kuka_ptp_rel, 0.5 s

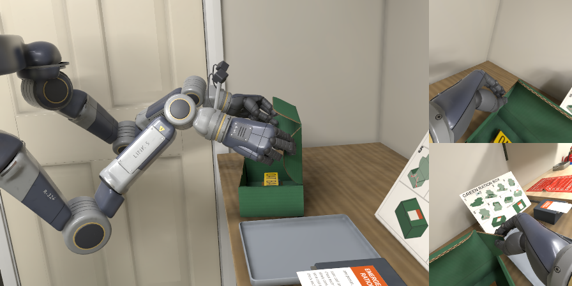R joints -37 40 14 90 -41 -68 89, 652 -42 994, 73 40 -55, 53 -85 8, 0, tips 15 41 124, 26 52 126, 9 53 124, -10 42 57, -22 40 51. L joints 42 53 -57 94 16 -59 96, 676 208 996, 65 -53 -55, -67 -73 -9, 0, tips 17 -39 124, 21 -54 126, 6 -51 124, -10 -42 57, -22 -41 51. Torso joints 506. Base. Camera 472 -860 1247, 3 96 -27, 100 -5 -6

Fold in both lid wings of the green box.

R: PTP_REL {A1 -6.40, A2 -3.82, A3 -2.73, A4 -1.35, A5 -13.47, A6 -3.35, A7 16.87}
R: GRIP(0.1)
R: SET_index({index_x -1.2, index_y -4.1, index_z -2.2})
R: SET_middle({middle_x 0.3, middle_y 1.7, middle_z 1.4})
L: PTP_REL {A1 -1.30, A2 -8.92, A3 -3.63, A4 7.92, A5 -17.86, A6 -5.40, A7 11.91}
L: SET_thumb({thumb_x -2.8, thumb_y 0.0, thumb_z 0.3})
L: SET_index({index_x 0.1, index_y 1.2, index_z -1.4})
L: SET_middle({middle_x 0.1, middle_y -1.4, middle_z 1.2})
L: SET_ring({ring_x 0.4, ring_y -1.4, ring_z -1.6})
